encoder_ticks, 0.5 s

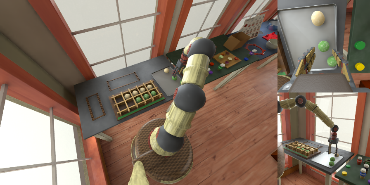R joints 44 38 27 67 1 48 -47, 532 -487 897, 0 1 -100, 4 -100 -1, 68. Torso joints 255. Base. Camera 39 159 1731, 46 -20 -87, -39 -92 0
2554,2478,2354,2809,2056,2597,1509,68,255,0,0,2048

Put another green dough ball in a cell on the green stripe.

2554,2527,2367,2788,2052,2558,1512,68,255,0,0,2048
